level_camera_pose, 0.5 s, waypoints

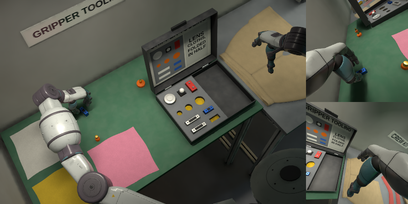R 416 1162 866, 0 100 0, -27 0 96, 119, tips 21 -14 152, 30 130 154, 6 130 155. L -403 1421 784, 0 100 0, -68 0 -73, 38, tips 21 -28 153, 29 -87 155, 6 -87 154. Base. Camera 1490, -4 87 49, 100 4 0
R604791467500600500473500596119t500500500i500500500m500500500 L399855446500600500432500427038t500500500i500500500m500500500 B500500500

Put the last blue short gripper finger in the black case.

L399865446500600500432499427038
